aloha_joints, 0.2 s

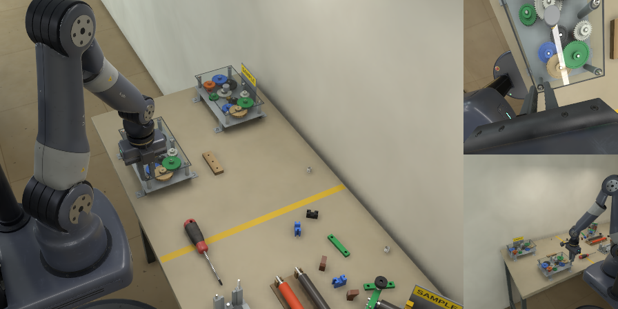R joints -35 25 123 0 33 -55, 287 160 909, -1 -1 -100, 100 1 -1, 16. Torso joints 534. Base. Camera 78 -800 1907, 31 65 -70, 90 -44 -1
[-0.614, 0.428, 2.148, -0.002, 0.572, -0.964, 0.14, 0.534, 0.000, 0.000, 0.000]

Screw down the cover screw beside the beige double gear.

[-0.617, 0.426, 2.149, -0.009, 0.574, -1.425, 0.14, 0.534, 0.000, 0.000, 0.000]
